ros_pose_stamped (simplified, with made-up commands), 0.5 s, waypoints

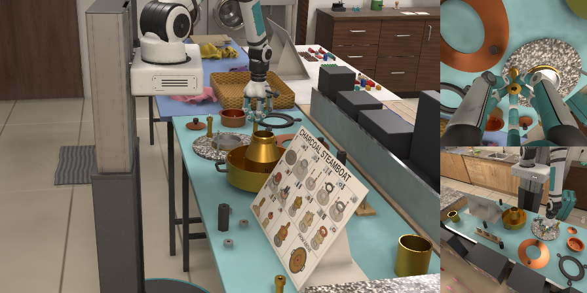R 387 375 120, -1 -1 -100, -95 30 1, 19, tips 0 -17 146, 18 -6 146, 10 14 147, -10 14 146, -16 -5 147. Base. Camera 103 -1597 847, 7 92 -39, 100 -7 2
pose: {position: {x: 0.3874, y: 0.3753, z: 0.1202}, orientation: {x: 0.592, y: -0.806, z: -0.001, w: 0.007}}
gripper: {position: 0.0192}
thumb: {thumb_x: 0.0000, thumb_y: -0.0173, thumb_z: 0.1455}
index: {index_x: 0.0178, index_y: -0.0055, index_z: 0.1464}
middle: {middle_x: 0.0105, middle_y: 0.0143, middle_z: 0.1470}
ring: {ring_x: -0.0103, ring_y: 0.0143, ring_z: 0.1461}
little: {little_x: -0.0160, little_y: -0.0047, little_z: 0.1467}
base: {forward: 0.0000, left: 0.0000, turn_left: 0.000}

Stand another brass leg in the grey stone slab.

pose: {position: {x: 0.3873, y: 0.3746, z: 0.0930}, orientation: {x: 0.591, y: -0.807, z: 0.000, w: -0.001}}
gripper: {position: 0.0039}
thumb: {thumb_x: 0.0010, thumb_y: -0.0074, thumb_z: 0.1396}
index: {index_x: 0.0014, index_y: 0.0017, index_z: 0.1361}
middle: {middle_x: -0.0007, middle_y: -0.0012, middle_z: 0.1364}
ring: {ring_x: 0.0018, ring_y: 0.0013, ring_z: 0.1350}
little: {little_x: 0.0030, little_y: -0.0017, little_z: 0.1357}
base: {forward: 0.0010, left: -0.0008, turn_left: 0.000}
